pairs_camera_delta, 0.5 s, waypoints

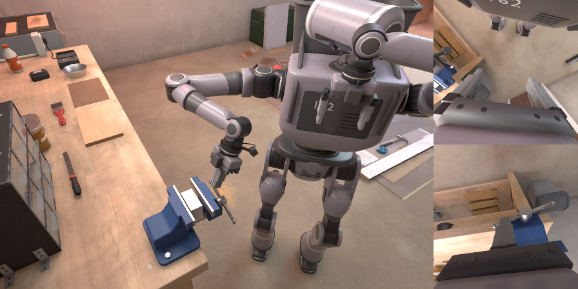R 0 127 858, -30 84 44, 52 54 -66, 0. L 327 -63 702, 0 76 65, 97 16 -20, 94. Camera 729, -1 -76 -65

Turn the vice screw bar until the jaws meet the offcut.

R: position x=+42 y=+46 z=+39 rotation rx=+0.6 ry=+0.1 rz=+0.2 | L: position x=-1 y=+1 z=+0 rotation rx=+0.0 ry=+0.1 rz=+0.0
